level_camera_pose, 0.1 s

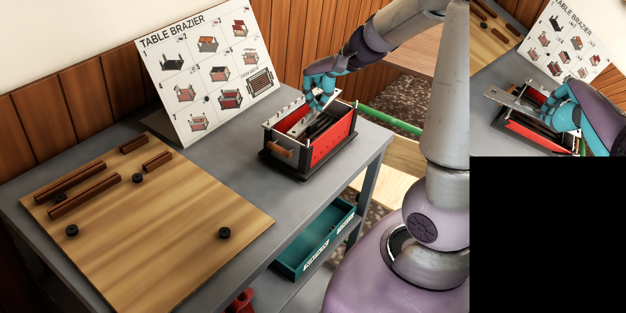R 185 554 826, 0 100 0, -74 0 67, 0, tips 14 39 125, 20 53 125, 4 56 125, -10 40 66, -22 39 59. Base. Camera 738, 0 65 76, 100 0 0
R546639456500600500426500567000t500500500i500500500m500500500r500500500l500500500 B500500500

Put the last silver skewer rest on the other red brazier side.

R557639461500600500426500567000t502516494i499488494m500495498
